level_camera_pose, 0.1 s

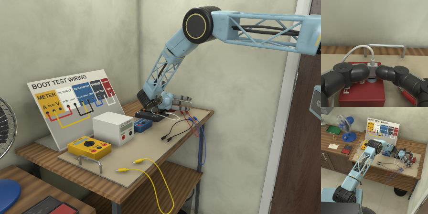R 81 386 1265, 53 30 80, 84 -1 -55, 8, tips 0 -19 159, 30 94 176, 0 12 162, -30 94 176. Base. Camera 452, 0 32 95, 100 0 0
R520596566553530580584499445008t500500500i500500500m500500500r500500500 B500500500

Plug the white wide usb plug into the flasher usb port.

R520597566552530580584499446000t500509495m500486492
